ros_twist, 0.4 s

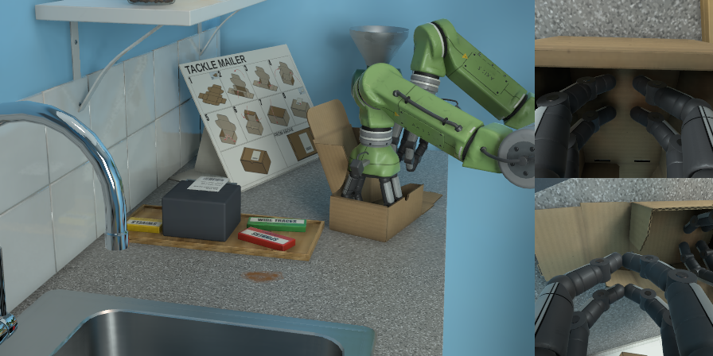R 460 -77 92, 14 25 -96, 12 96 27, 0, tips 19 -7 146, 18 5 146, -18 6 146, -18 -6 147. L 481 75 18, 0 0 -100, 99 -16 0, 15, tips 18 16 146, 18 -16 146, -18 -15 146, -18 15 147. Base. Camera 121 1423 532, 37 -88 -30, -92 -40 1

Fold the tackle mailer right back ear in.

right_twist: {linear: {x: 0.180, y: -0.056, z: -0.080}, angular: {x: -0.10, y: 0.13, z: -0.02}}
right_gripper: {position: 0.000}
right_thumb: {thumb_x: 0.000, thumb_y: 0.000, thumb_z: 0.000}
right_index: {index_x: 0.000, index_y: 0.000, index_z: 0.000}
right_middle: {middle_x: 0.000, middle_y: 0.000, middle_z: 0.000}
right_ring: {ring_x: 0.000, ring_y: 0.000, ring_z: 0.000}
left_twist: {linear: {x: 0.002, y: 0.000, z: -0.001}, angular: {x: 0.00, y: 0.00, z: 0.00}}
left_gripper: {position: 0.015}
left_thumb: {thumb_x: 0.000, thumb_y: 0.000, thumb_z: 0.002}
left_index: {index_x: 0.000, index_y: 0.000, index_z: 0.000}
left_middle: {middle_x: 0.000, middle_y: 0.000, middle_z: 0.000}
left_ring: {ring_x: 0.000, ring_y: 0.000, ring_z: 0.000}
cmd_vel: {linear: {x: 0.000, y: 0.000}, angular: {z: 0.000}}
